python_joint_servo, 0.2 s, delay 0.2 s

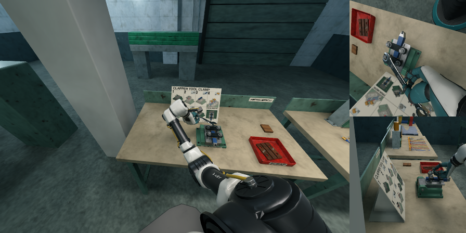R joints 29 14 84 -26 -101 -142, 496 -494 1068, 43 -86 -28, -40 9 -91, 0, tips 24 51 118, 28 70 125, 8 58 122, -10 40 67, -22 39 59. Torso joints 456. Base. Camera 63 -50 1568, 65 -41 -65, -53 -85 0
arm.servo_j([0.511, 0.251, 1.472, -0.457, -1.768, -2.479])
arm.gripper.move(0.000)
arm.move_thumb(0.024, 0.051, 0.118)
arm.move_index(0.028, 0.070, 0.125)
arm.move_middle(0.008, 0.058, 0.122)
arm.move_ring(-0.010, 0.040, 0.067)
arm.move_little(-0.022, 0.039, 0.059)
torso.move(0.456)
base.move(0.000, 0.000, 0.000)

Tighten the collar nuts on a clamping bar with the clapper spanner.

arm.servo_j([0.551, 0.255, 1.431, -0.388, -1.674, -2.728])
arm.move_thumb(0.018, 0.065, 0.110)
arm.move_index(0.026, 0.060, 0.123)
arm.move_middle(0.006, 0.047, 0.116)
